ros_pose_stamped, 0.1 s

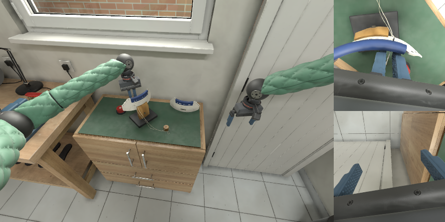R 589 -420 165, 0 0 -100, 0 100 0, 110. L 807 129 182, -18 -6 -98, -32 95 0, 13. Base. Camera 146 -10 723, 71 -6 -70, -9 -100 0
right_pose: {position: {x: 0.5888, y: -0.4197, z: 0.1655}, orientation: {x: 0.000, y: -1.000, z: -0.002, w: 0.001}}
right_gripper: {position: 0.1100}
left_pose: {position: {x: 0.8067, y: 0.1290, z: 0.1822}, orientation: {x: 0.159, y: -0.983, z: 0.014, w: 0.092}}
left_gripper: {position: 0.0125}
base: {forward: 0.0000, left: 0.0000, turn_left: 0.000}

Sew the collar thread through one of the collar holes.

right_pose: {position: {x: 0.5887, y: -0.4197, z: 0.1655}, orientation: {x: 0.000, y: -1.000, z: -0.002, w: 0.001}}
left_pose: {position: {x: 0.8068, y: 0.1289, z: 0.1825}, orientation: {x: 0.159, y: -0.983, z: 0.014, w: 0.092}}
left_gripper: {position: 0.0000}
